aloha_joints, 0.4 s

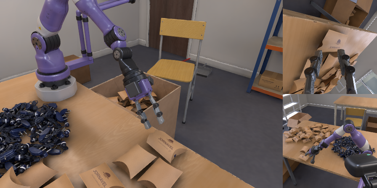R joints -17 31 110 16 1 75, 441 63 812, 65 -8 -75, 69 47 55, 30. Camera 715 -288 1171, -58 63 -52, 73 68 1
[-0.300, 0.534, 1.919, 0.275, 0.014, 1.311, 0.37]

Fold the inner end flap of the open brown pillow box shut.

[-0.380, 0.551, 2.100, 0.396, -0.286, 2.010, 0.26]
